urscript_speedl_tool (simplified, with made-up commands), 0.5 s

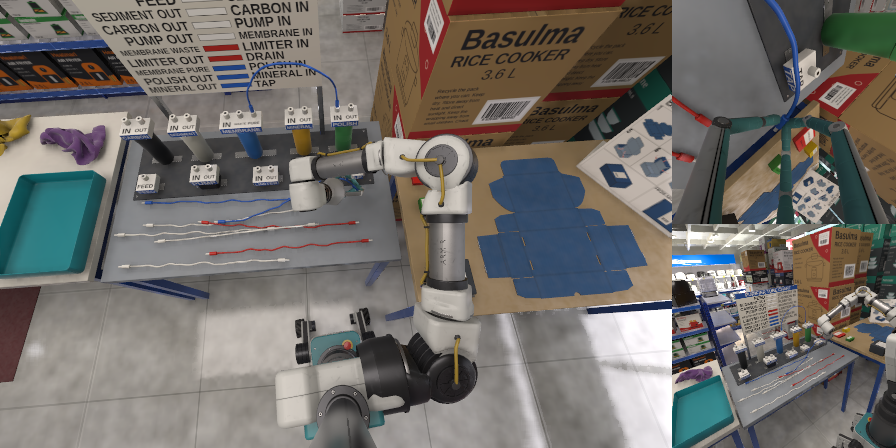R 68 868 471, 51 71 49, 58 -70 42, 5, tips 0 -12 197, 2 7 196, -4 7 196. Base. Camera 1738, 0 93 36, 100 0 0

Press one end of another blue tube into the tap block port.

speedl(in_tool([0.064, 0.039, -0.007, -0.08, 0.29, 0.66]), a=5)
rq_move(176)
set_thumb([0.000, 0.000, 0.000])
set_index([0.000, 0.000, 0.000])
set_middle([0.000, 0.000, 0.000])
set_base([0.000, 0.000, 0.000])
